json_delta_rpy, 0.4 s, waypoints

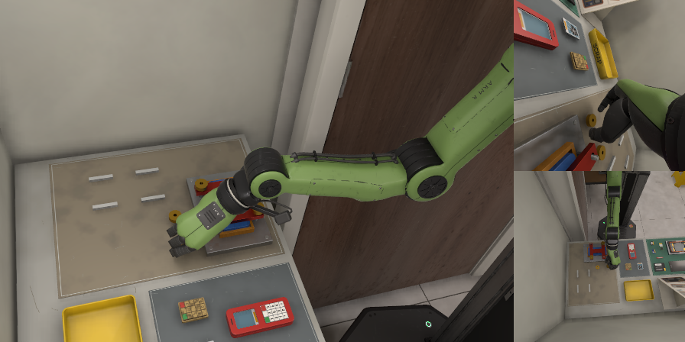R 651 -97 853, 32 -35 -88, 74 67 0, 23, tips 15 20 124, 15 74 126, 7 43 74, -10 40 66. Base. Camera 670 477 1706, -15 -65 -74, -99 10 11

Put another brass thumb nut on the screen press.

{"arm": {"position": {"x": -0.4, "y": 0.1, "z": -16.2}, "rotation": {"roll": 0.1, "pitch": -0.1, "yaw": -0.4}, "grip": 0.15, "thumb": {"thumb_x": 0.0, "thumb_y": 5.0, "thumb_z": 0.0}, "index": {"index_x": 0.0, "index_y": -7.1, "index_z": 0.0}, "middle": {"middle_x": 0.0, "middle_y": 0.0, "middle_z": 0.1}, "ring": {"ring_x": 0.0, "ring_y": 0.5, "ring_z": -0.5}}}
